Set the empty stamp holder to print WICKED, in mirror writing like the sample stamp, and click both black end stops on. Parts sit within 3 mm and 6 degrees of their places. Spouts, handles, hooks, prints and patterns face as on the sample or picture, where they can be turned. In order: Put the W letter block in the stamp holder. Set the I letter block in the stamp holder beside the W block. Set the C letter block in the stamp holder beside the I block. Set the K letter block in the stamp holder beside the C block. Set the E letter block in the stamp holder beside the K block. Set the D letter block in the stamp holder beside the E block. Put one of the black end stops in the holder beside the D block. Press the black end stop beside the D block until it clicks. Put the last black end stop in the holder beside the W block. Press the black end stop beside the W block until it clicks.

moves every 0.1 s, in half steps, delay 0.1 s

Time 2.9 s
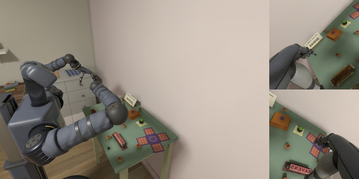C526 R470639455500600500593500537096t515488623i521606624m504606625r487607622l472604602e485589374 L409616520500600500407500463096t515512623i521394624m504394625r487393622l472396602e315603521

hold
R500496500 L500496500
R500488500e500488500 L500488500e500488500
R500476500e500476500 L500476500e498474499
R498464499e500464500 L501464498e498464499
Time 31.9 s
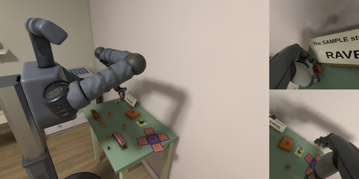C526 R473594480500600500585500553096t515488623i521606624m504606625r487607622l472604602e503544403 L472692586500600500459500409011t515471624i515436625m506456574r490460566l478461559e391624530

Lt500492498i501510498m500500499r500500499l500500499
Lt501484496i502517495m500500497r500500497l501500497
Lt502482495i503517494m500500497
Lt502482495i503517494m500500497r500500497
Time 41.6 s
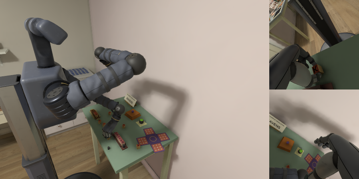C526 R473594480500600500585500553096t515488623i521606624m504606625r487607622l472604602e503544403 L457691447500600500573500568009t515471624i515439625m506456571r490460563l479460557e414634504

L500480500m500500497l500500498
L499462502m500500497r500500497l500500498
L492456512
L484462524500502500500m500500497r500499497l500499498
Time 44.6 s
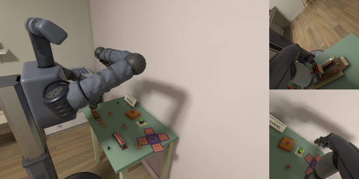C526 R473594480500600500585500553096t515488623i521606624m504606625r487607622l472604602e503544403 L413684523500600500584500555009t515470624i516439625m507455563r490457556l478458551e364610540

L500520500
L500518500
L501516498
L501512498
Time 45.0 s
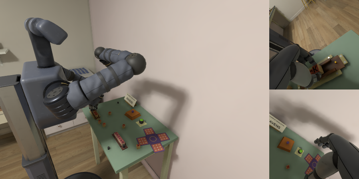C526 R473594480500600500585500553096t515488623i521606624m504606625r487607622l472604602e503544403 L413688523500600500584500555009t515470624i516439625m507455563r490457556l478458551e365611540

L501508496t502486496i502513496
L501506496t501495499i501504499
L501506498t500501500i500499500
Lt500502500i500498500
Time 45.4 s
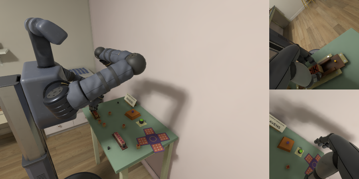C526 R473594480500600500585500553096t515488623i521606624m504606625r487607622l472604602e503544403 L413690523500600500584500555010t515471624i516437626m507455563r490457556l478458551e365612539

Lt500503500i500497500
Lt500504500i500496500
Lt500505500i500494500m500501505r500502504l500501501
Lt500503500i499495500m500502507r500501504l501502505
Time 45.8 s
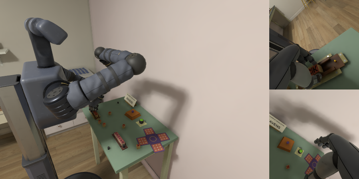C526 R473594480500600500585500553096t515488623i521606624m504606625r487607622l472604602e503544403 L413690523500600500584500555017t515476624i516433626m507455563r490457556l478459551e365612539

Lt500501500m500501508r500502507l500501504
L500498500m500500506l500501503
L500488500m500500505r500500504l500500502
L501478498m500500502r500500502
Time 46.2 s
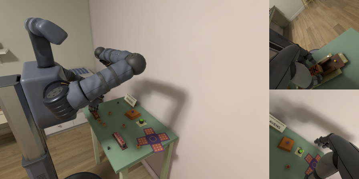C526 R473594480500600500585500553096t515488623i521606624m504606625r487607622l472604602e503544403 L413689523500600500584500555019t515477624i515430626m507456573r490459563l478460556e365612539

L508476490499492497500m499500502r500500502l501500502e497486508
L514478477495482496500
L525484458490468492500r500500502l500500502
L537490440485454487500
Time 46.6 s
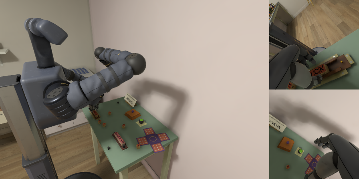C526 R473594480500600500585500553096t515488623i521606624m504606625r487607622l472604602e503544403 L416685518503600496576500565019t515477624i515430626m506457574r490459565l479460558e364610540

L547496423484440480500
L550500411483432475500r500501500l501500501
L547500416487436475500
L540500429490446478500
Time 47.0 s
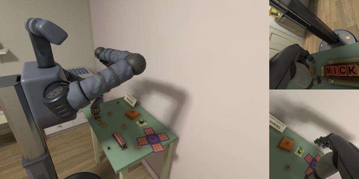C526 R473594480500600500585500553096t515488623i521606624m504606625r487607622l472604602e503544403 L426684500522597491539499592019t515477624i515430626m506456574r490460566l479460559e356612538

L530500447494460481500
L520498465496472486500
L511500478498484493500l500501500
L506500489499492496500
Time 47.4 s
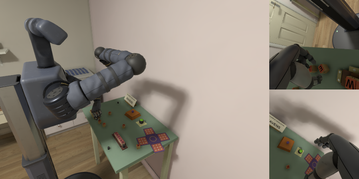C526 R473594480500600500585500553096t515488623i521606624m504606625r487607622l472604602e503544403 L432684492533594494517500598019t515477624i515430626m506456574r490460566l479461559e352613536

hold
L500500500
hold
hold
L501512498
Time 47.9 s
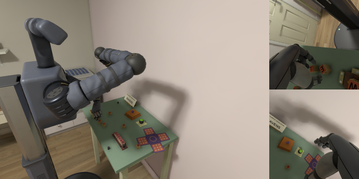C526 R473594480500600500585500553096t515488623i521606624m504606625r487607622l472604602e503544403 L432684491534594495517500599019t515477624i515430626m506456574r490460566l479461559e352613536

L501524498
L500530500
L498528499t500497500i500505500
L498522499t500489500i501511500
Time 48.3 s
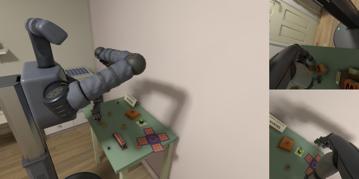C526 R473594480500600500585500553096t515488623i521606624m504606625r487607622l472604602e503544403 L432690491534594495517500599018t515476624i515430626m506457574r490460566l479461559e352615535

L501514498t500496500i500506499
Lt500499500i500503499
L500502500t500497499i500505499
Lt501489497i502512497m500500497r500499498l500499498
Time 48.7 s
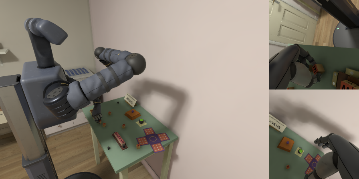C526 R473594480500600500585500553096t515488623i521606624m504606625r487607622l472604602e503544403 L432692491534594495517500599011t515472624i515437625m506456574r490460566l479461559e353616534

Lt502482495i503518495r500500497l501500497
Lt502481495i503518494m500500497
Lm500500497r500500497l501500497
L500496500m500500497r500500497
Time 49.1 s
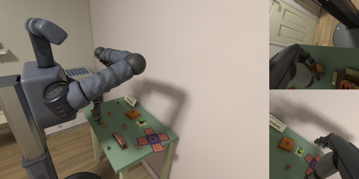C526 R473594480500600500585500553096t515488623i521606624m504606625r487607622l472604602e503544403 L432692491534594495517500599008t515470624i516439625m506456571r490460563l479461556e353616534

L500480500t502482494m500500497l500500498
L500462500m500500497r500500497l500500498
L497458503498492499500
L493462508498480499500m500500497r500499497l500499498
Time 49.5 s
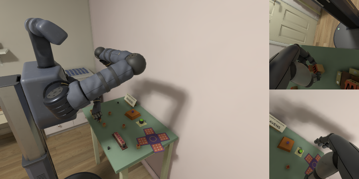C526 R473594480500600500585500553096t515488623i521606624m504606625r487607622l472604602e503544403 L432685492534594495515500599008t515470624i516438625m506456567r491460559l479461554e351613536

L488472517500464500500
L484482524500450500500m501500497l500499498
L479492531500438500500r499499499l500499499
L476498534500430500500
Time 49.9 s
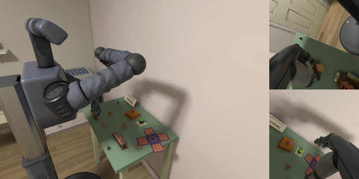C526 R473594480500600500585500553096t515488623i521606624m504606625r487607622l472604602e503544403 L428681497533594507480500598008t515470624i516438625m507456564r490459557l479459552e341603537

L479500533500430500500m500499499l500499499
L482500530500436500500r500499499
L482500528500440500500e465482484
L483500526498442499500e459498476
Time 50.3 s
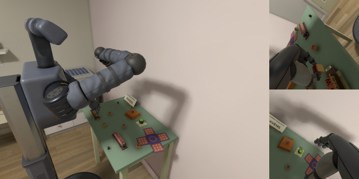C526 R473594480500600500585500553096t515488623i521606624m504606625r487607622l472604602e503544403 L424681505526594522437499577009t515470624i516438625m507455563r490458556l478458551e333595536

L483500526498444499500r500498499e459510470
L484500529500440500500
L482500534502432501500
L480500540502426501500
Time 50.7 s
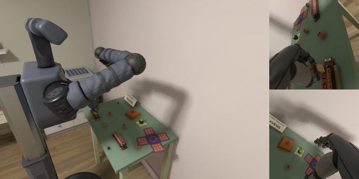C526 R473594480500600500585500553096t515488623i521606624m504606625r487607622l472604602e503544403 L420681511514594530409500542009t515470624i516438625m507455563r490457556l478458551e323600527

L477500543502422501500
L475502544502420501500
L475502542502420501500
L479502537499426502500
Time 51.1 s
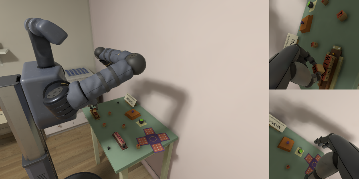C526 R473594480500600500585500553096t515488623i521606624m504606625r487607622l472604602e503544403 L415681521496594534401501486009t515470624i516438625m507455563r490457556l478458551e315617506

L483504532499436502500
L489506526501450503500
L492508518502464501500
L494506511500478500500
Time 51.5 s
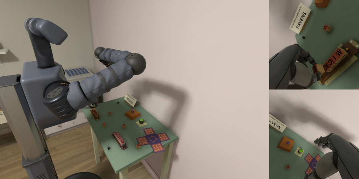C526 R473594480500600500585500553096t515488623i521606624m504606625r487607622l472604602e503544403 L411682527483594530413500450009t515470624i516438625m507455563r490457556l478458551e318630492

L498504506500488500500
L499502502
hold
hold
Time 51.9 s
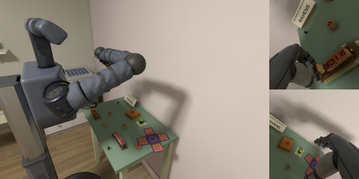C526 R473594480500600500585500553096t515488623i521606624m504606625r487607622l472604602e503544403 L411683527482594529416500445009t515470624i516438625m507455563r490457556l478458551e319632491

hold
L500508500
L500518500
L500522500
L501522498
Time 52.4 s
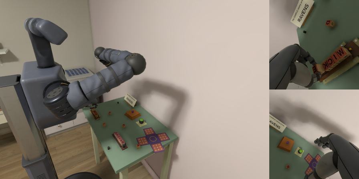C526 R473594480500600500585500553096t515488623i521606624m504606625r487607622l472604602e503544403 L411686528482594529416500446009t515470624i516438625m507455563r490457556l478458551e320632490

L501518498
L501514498
L503510499
L503510497t502487496i501513496
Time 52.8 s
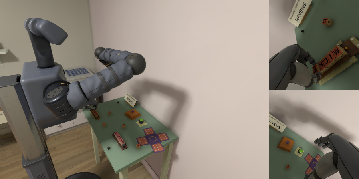C526 R473594480500600500585500553096t515488623i521606624m504606625r487607622l472604602e503544403 L411689527482594529416500446009t515470624i516438625m507455563r490457556l478458551e320633489

L501508496t501495499i501505499
L501506498t500501500i500499500
Lt500502500i501498500
Lt500503500i500497500
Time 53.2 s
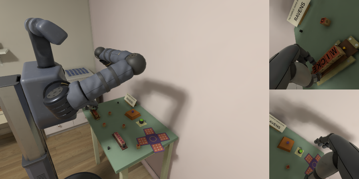C526 R473594480500600500585500553096t515488623i521606624m504606625r487607622l472604602e503544403 L411690527482594529416500446012t515472624i516436626m507455563r490457556l478458551e321634488

Lt500504500i500496500
Lt500505500i500494500m500501505r500502504l500501504
Lt500503500i499495500m500501506l500501503
Lm500500506r500502507l501502506
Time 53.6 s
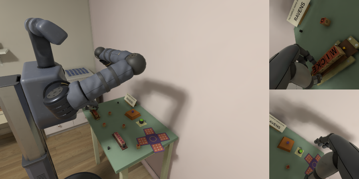C526 R473594480500600500585500553096t515488623i521606624m504606625r487607622l472604602e503544403 L411690527482594529416500446018t515476624i516431626m507456567r490458559l478459553e321634488

L500498500m499500506r500501504l500501503
L500488500m499500505
L503476499500498500500m500500502r500500502l500500502
L520474498496492499500m500500502r500500502
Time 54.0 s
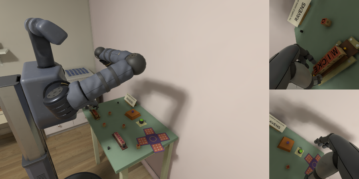C526 R473594480500600500585500553096t515488623i521606624m504606625r487607622l472604602e503544403 L411688527482594528416500445019t515477624i515429626m506456573r490459563l478461557e320634488

L541478497491484495500
L576484493484470486500r500500502l501500502
L606488491479458480500m500500501
L620492487478454476500
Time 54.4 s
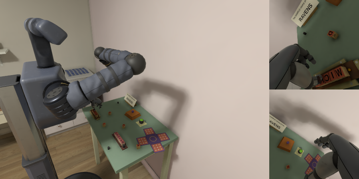C526 R473594480500600500585500553096t515488623i521606624m504606625r487607622l472604602e503544403 L426684525486598514430500429019t515477624i515429626m506456574r490459565l479461559e337646485

L614496487480456477500r500501501
L588498489485464480500e599532474
L559500492492476485500e558512496
L533500496497486491500e526502511
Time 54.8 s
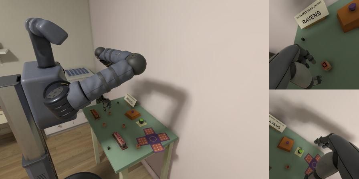C526 R473594480500600500585500553096t515488623i521606624m504606625r487607622l472604602e503544403 L447684521498600501452500412019t515477624i515429626m506456574r490460566l479461559e359654479

L515500499e510500514
L504500499499498497500e501500509
Le499500504
hold
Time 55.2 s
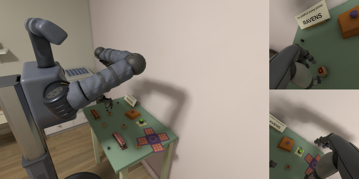C526 R473594480500600500585500553096t515488623i521606624m504606625r487607622l472604602e503544403 L449684521500600500453500412019t515477624i515429626m506456574r490460566l479461559e360654481

hold
L499512502
L499524502
L498530499
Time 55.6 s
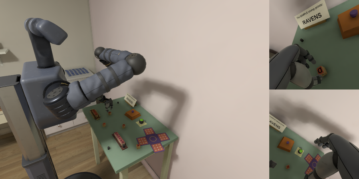C526 R473594480500600500585500553096t515488623i521606624m504606625r487607622l472604602e503544403 L449687521500600500453500412019t515477624i515429626m506456574r490460566l479461559e360654481

L499528497t500496500i500506499
L501522498t500489500
L500514500i500506500
Lt500496500i500504500
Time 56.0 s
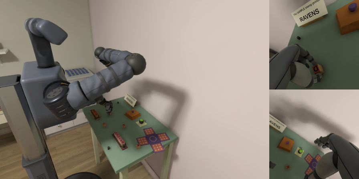C526 R473594480500600500585500553096t515488623i521606624m504606625r487607622l472604602e503544403 L449691521500600500453500412009t515469624i515434625m506456574r490460566l479461559e359654479

Li500502499
Lt500493497i501509497m500500498r500499498l500500499
Lt501485495i502515495m500500497r500500497l500500497
Lt502482494i503516495
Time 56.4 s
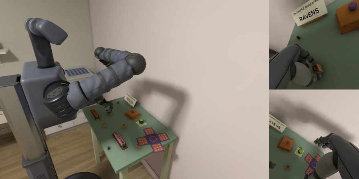C526 R473594480500600500585500553096t515488623i521606624m504606625r487607622l472604602e503544403 L448691521500600500453500412008t515469624i515436625m506456573r490460565l479461558e359654479

L500500500i503516495m500500497r500500497
L500498500m500500497r500500497l501499498
L500480500m500500497r500500497l501499498
L498460499502500501500m500500497r500500497l501499498
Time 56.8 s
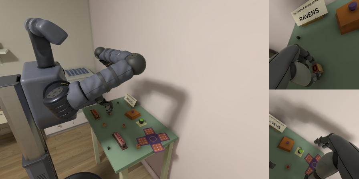C526 R473594480500600500585500553096t515488623i521606624m504606625r487607622l472604602e503544403 L448690521500600500453500412007t515468624i516436625m506456569r490460561l479460555e359654480

L487456502502504501500m500500497r500500497l500500498
L468462506500510500500
L441474514498520499500m500500497r500499497l500500498
L417484521500530500500e392456540
